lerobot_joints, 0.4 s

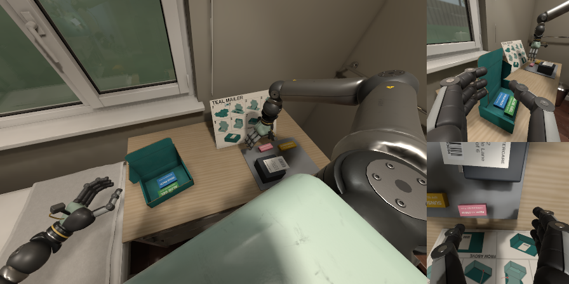R joints 91 75 -116 94 -65 -2 25, 438 -513 130, 0 0 -100, 12 99 0, 123, tips 0 -71 145, 23 69 147, 0 70 146, -23 69 147. L joints 37 76 -85 112 19 30 141, 472 177 256, 46 -88 -8, -89 -46 -7, 38, tips 0 29 145, 23 -28 147, 0 -27 146, -23 -27 147. Torso joints 840. Base. Head -30 52. Camera 119 -38 780, 53 -31 -79, -50 -87 0
{"right_j1.pos": 90.7, "right_j2.pos": 75.4, "right_j3.pos": -116.0, "right_j4.pos": 93.6, "right_j5.pos": -64.5, "right_j6.pos": -1.5, "right_j7.pos": 24.6, "right_grip.pos": 98, "right_thumb_x.pos": 0.0, "right_thumb_y.pos": -70.8, "right_thumb_z.pos": 144.7, "right_index_x.pos": 23.0, "right_index_y.pos": 69.3, "right_index_z.pos": 146.6, "right_middle_x.pos": 0.0, "right_middle_y.pos": 69.8, "right_middle_z.pos": 146.2, "right_ring_x.pos": -23.0, "right_ring_y.pos": 69.4, "right_ring_z.pos": 146.5, "left_j1.pos": 36.6, "left_j2.pos": 76.2, "left_j3.pos": -85.4, "left_j4.pos": 112.2, "left_j5.pos": 18.9, "left_j6.pos": 30.4, "left_j7.pos": 140.7, "left_grip.pos": 30, "left_thumb_x.pos": 0.0, "left_thumb_y.pos": 29.0, "left_thumb_z.pos": 145.0, "left_index_x.pos": 23.0, "left_index_y.pos": -27.6, "left_index_z.pos": 146.8, "left_middle_x.pos": 0.0, "left_middle_y.pos": -26.9, "left_middle_z.pos": 146.3, "left_ring_x.pos": -23.0, "left_ring_y.pos": -27.1, "left_ring_z.pos": 146.8, "t1.pos": 840.4, "forward.pos": 0.0, "left.pos": 0.0, "turn_left.pos": 0.0, "pan.pos": -29.9, "tilt.pos": 52.0}

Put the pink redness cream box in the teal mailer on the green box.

{"right_j1.pos": 91.5, "right_j2.pos": 77.8, "right_j3.pos": -116.8, "right_j4.pos": 83.2, "right_j5.pos": -64.6, "right_j6.pos": 2.7, "right_j7.pos": 15.0, "right_grip.pos": 98, "right_thumb_x.pos": 0.0, "right_thumb_y.pos": -70.7, "right_thumb_z.pos": 144.8, "right_index_x.pos": 23.0, "right_index_y.pos": 69.4, "right_index_z.pos": 146.6, "right_middle_x.pos": 0.0, "right_middle_y.pos": 68.9, "right_middle_z.pos": 146.2, "right_ring_x.pos": -23.0, "right_ring_y.pos": 68.8, "right_ring_z.pos": 146.2, "left_j1.pos": 36.6, "left_j2.pos": 76.3, "left_j3.pos": -85.4, "left_j4.pos": 112.2, "left_j5.pos": 18.9, "left_j6.pos": 30.4, "left_j7.pos": 140.8, "left_grip.pos": 30, "left_thumb_x.pos": 0.0, "left_thumb_y.pos": 29.2, "left_thumb_z.pos": 145.1, "left_index_x.pos": 23.0, "left_index_y.pos": -27.8, "left_index_z.pos": 146.1, "left_middle_x.pos": 0.0, "left_middle_y.pos": -27.0, "left_middle_z.pos": 146.2, "left_ring_x.pos": -23.0, "left_ring_y.pos": -27.0, "left_ring_z.pos": 146.7, "t1.pos": 839.9, "forward.pos": 0.0, "left.pos": 0.0, "turn_left.pos": 0.0, "pan.pos": -29.9, "tilt.pos": 52.0}
